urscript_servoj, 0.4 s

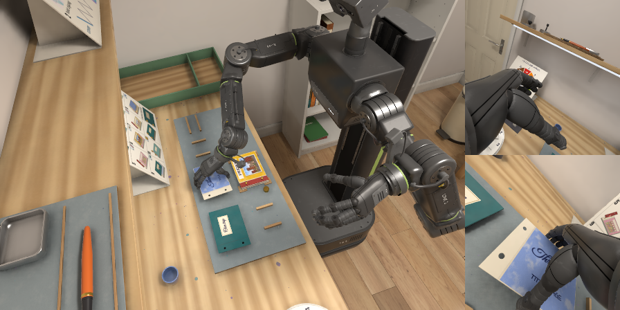R joints 95 2 -115 80 58 -60 91, 574 81 38, 1 0 -100, 100 7 1, 81, tips 13 -18 99, 18 97 99, 3 97 101, -10 97 98, -23 86 87. L joints -10 65 69 123 79 -79 81, 397 455 410, 72 -56 -41, -64 -76 -8, 81, tips 13 10 103, 18 -89 104, 3 -90 105, -11 -90 102, -24 -88 86. Torso joints 634. Base. Camera 631 736 946, -13 -63 -76, -95 29 -7
servoj([1.6534, 0.0271, -2.0116, 1.3918, 1.0081, -1.0484, 1.5846]) # right
rq_move(0) # right
set_thumb([0.013, -0.018, 0.099]) # right
set_index([0.018, 0.097, 0.099]) # right
set_middle([0.003, 0.097, 0.101]) # right
set_ring([-0.010, 0.097, 0.098]) # right
set_little([-0.023, 0.086, 0.087]) # right
servoj([-0.1771, 1.1361, 1.2048, 2.1441, 1.3714, -1.3715, 1.4082]) # left
rq_move(0) # left
set_thumb([0.013, 0.010, 0.103]) # left
set_index([0.018, -0.089, 0.104]) # left
set_middle([0.003, -0.090, 0.105]) # left
set_ring([-0.011, -0.090, 0.102]) # left
set_little([-0.024, -0.088, 0.086]) # left
set_torso([0.634])
set_base([0.000, 0.000, 0.0000])

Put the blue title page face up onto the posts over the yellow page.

servoj([1.6663, 0.0334, -1.9958, 1.4000, 1.0227, -1.0622, 1.5695]) # right
set_thumb([0.013, -0.016, 0.100]) # right
set_index([0.018, 0.095, 0.100]) # right
set_middle([0.003, 0.095, 0.102]) # right
set_ring([-0.010, 0.096, 0.098]) # right
set_little([-0.023, 0.088, 0.085]) # right
servoj([-0.1779, 1.1327, 1.2042, 2.1459, 1.3700, -1.3705, 1.4070]) # left
set_torso([0.635])
set_base([0.000, 0.000, -0.0002])
